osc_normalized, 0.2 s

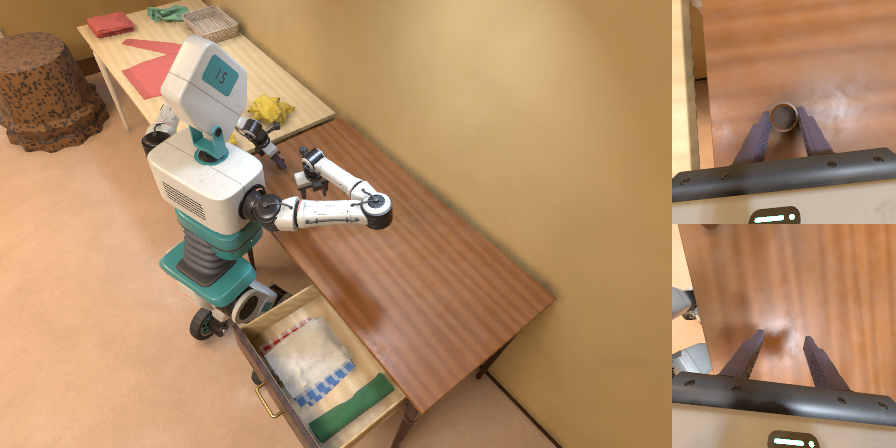R 349 -176 912, 24 18 -95, 80 -60 9, 66. L 502 120 800, 40 -13 -91, -31 -95 0, 43. Base. Camera -570 -855 2118, 54 34 -77, 56 -82 3

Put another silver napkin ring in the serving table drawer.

[0.000, 0.000, 0.000, 0.000, 0.000, 0.000, -0.03, 0.000, 0.000, 0.000, 0.000, 0.000, 0.000, 0.37, 0.000, 0.000, 0.000]
